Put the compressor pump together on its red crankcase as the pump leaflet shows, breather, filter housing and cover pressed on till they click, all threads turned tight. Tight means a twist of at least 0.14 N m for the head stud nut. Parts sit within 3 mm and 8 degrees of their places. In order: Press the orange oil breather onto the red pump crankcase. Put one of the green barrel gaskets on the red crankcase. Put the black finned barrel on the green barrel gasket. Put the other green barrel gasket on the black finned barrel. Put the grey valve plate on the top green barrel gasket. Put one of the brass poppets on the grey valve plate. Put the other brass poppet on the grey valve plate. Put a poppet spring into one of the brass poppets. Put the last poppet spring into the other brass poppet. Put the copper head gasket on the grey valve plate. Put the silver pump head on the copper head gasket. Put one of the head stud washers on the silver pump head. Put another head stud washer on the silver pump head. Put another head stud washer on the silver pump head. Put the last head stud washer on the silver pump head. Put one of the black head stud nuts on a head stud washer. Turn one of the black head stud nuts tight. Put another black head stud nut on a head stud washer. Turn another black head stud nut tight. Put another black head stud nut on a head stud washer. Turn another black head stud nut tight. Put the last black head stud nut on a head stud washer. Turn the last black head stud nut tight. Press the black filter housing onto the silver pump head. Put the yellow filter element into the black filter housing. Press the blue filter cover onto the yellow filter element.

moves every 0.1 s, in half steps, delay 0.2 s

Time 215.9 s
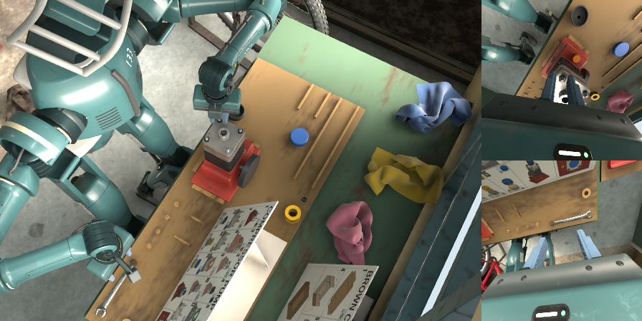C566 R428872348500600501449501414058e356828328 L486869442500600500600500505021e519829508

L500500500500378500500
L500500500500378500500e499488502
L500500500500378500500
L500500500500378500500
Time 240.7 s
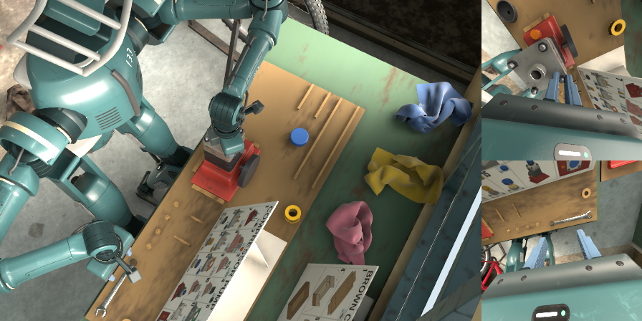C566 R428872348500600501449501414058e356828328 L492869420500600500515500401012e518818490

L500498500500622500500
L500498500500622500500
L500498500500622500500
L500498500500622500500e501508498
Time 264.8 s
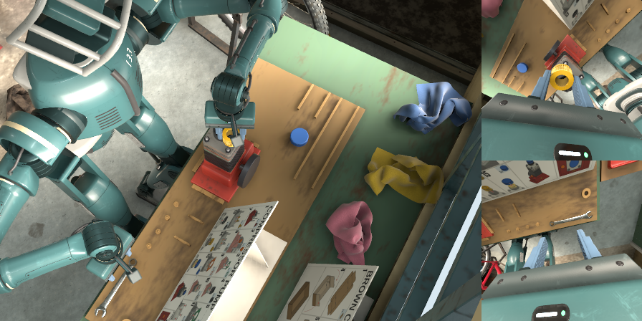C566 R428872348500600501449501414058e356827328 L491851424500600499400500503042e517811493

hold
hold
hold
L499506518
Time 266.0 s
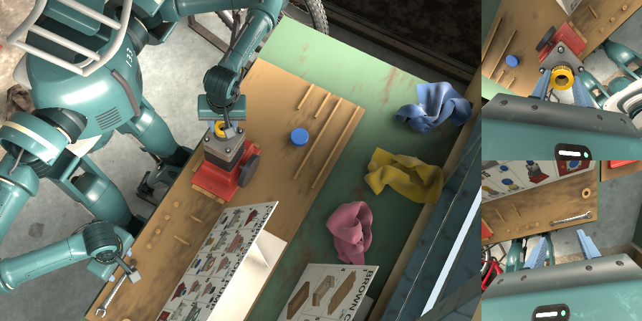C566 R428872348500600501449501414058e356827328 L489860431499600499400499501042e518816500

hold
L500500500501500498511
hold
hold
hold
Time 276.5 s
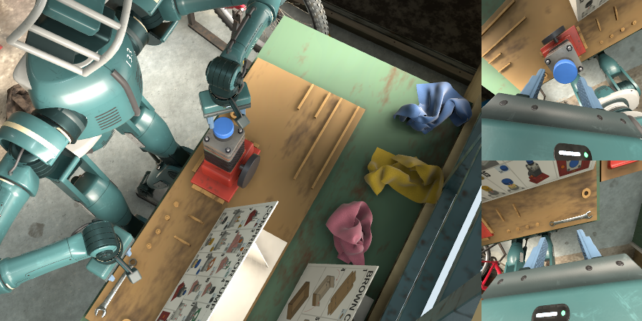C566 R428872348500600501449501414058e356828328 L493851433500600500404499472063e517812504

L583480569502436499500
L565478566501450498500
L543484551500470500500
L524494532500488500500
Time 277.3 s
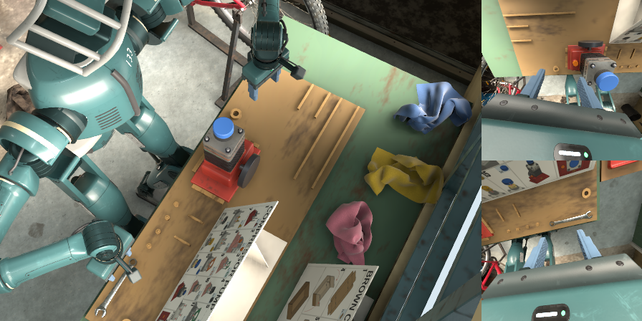C566 R428872348500600501449501414058e356827328 L514846451499600499428499430063e514813523

hold
L500500500
hold
hold
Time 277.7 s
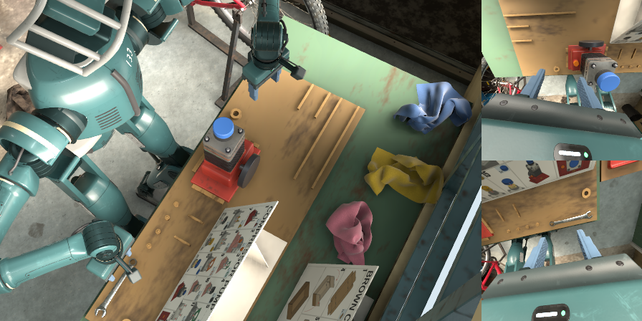C566 R428872348500600501449501414058e356827328 L514846452500600500428499430063e514813523

hold
hold
hold
hold
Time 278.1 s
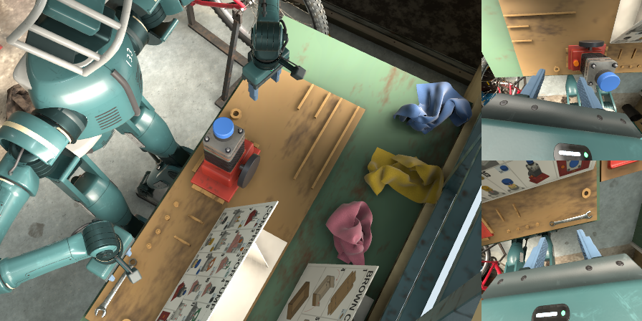C566 R428872348500600501449501414058e356827328 L514846452500600500428499430063e514813523

done
